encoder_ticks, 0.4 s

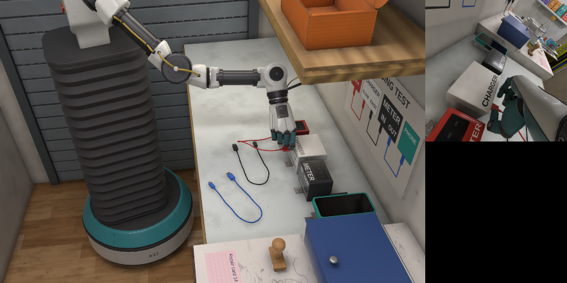R joints 33 34 50 -9 -81 92, 447 -651 63, 10 -4 -99, -30 -95 1, 15, tips 16 27 106, 17 70 107, 6 44 72, -10 40 63, -22 39 56. Torso joints 439. Base. Camera -121 -1512 907, 26 73 -63, 93 -37 -4
2423,2436,2614,1940,1124,3095,15,16,27,106,17,70,107,6,44,72,-10,40,63,-22,39,56,439,0,0,2048

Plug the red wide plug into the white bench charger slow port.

2468,2397,2673,1893,975,3148,11,18,28,106,17,67,108,6,43,74,-10,40,66,-21,39,60,439,0,0,2048
